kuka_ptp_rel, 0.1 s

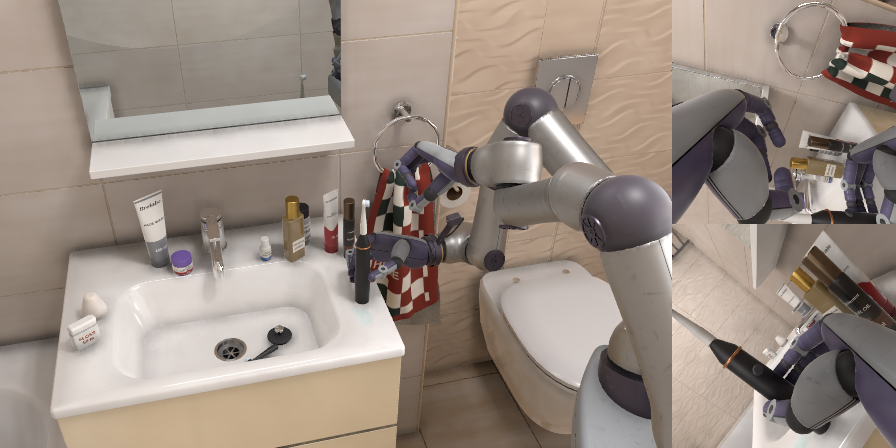R joints 25 42 135 -56 -80 72, 537 -227 915, 37 93 -1, 93 -37 6, 26, tips 17 28 137, 24 71 139, 5 71 138, -13 69 133. L joints -56 44 100 -115 32 77, 478 -278 1060, 67 8 -74, -41 87 -28, 6, tips 17 -31 113, 25 -71 114, 6 -36 98, -11 -30 88. Camera 356 778 1735, 19 -80 -57, -98 -22 -1

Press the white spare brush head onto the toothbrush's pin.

R: GRIP(29.0)
R: SET_thumb({thumb_x 0.1, thumb_y -1.0, thumb_z 0.1})
R: SET_index({index_x 0.1, index_y 0.9, index_z 0.1})
R: SET_ring({ring_x -0.1, ring_y 1.5, ring_z -0.1})
L: GRIP(6.0)
